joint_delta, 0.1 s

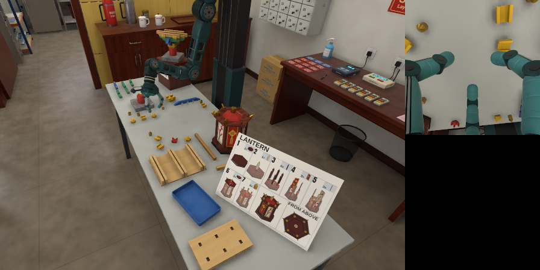R joints -3 7 110 27 -88 142, 447 67 124, -3 0 -100, -68 -74 2, 59, tips 0 -38 153, 33 19 153, -33 19 152. Torso joints 747. Base. Camera 779 1276 896, -38 -68 -62, -88 47 2

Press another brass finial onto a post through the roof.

R583523423502555467501t500500500i501500500m500500500
